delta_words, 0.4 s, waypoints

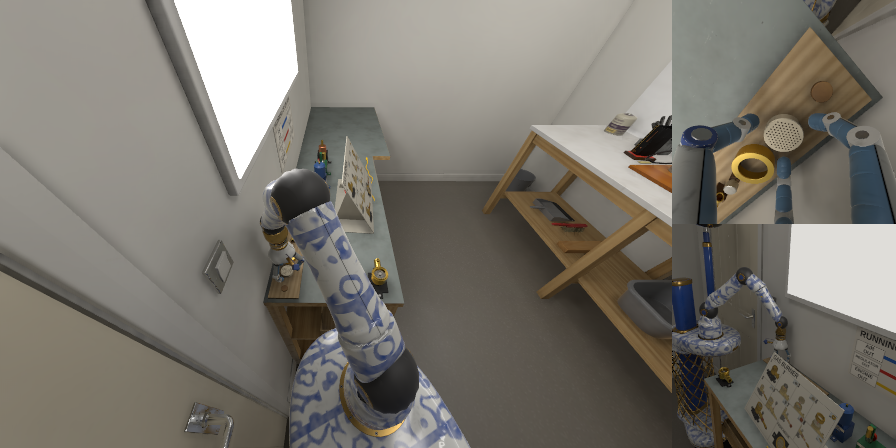R -187 723 471, 0 100 0, -98 0 -19, 64, tips 0 -40 147, 35 20 147, -35 20 147. Base. Camera 759, 0 71 70, 100 0 0

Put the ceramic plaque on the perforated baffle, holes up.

R down 2 tipaway 0 close 7t500504500i496497500m504498500
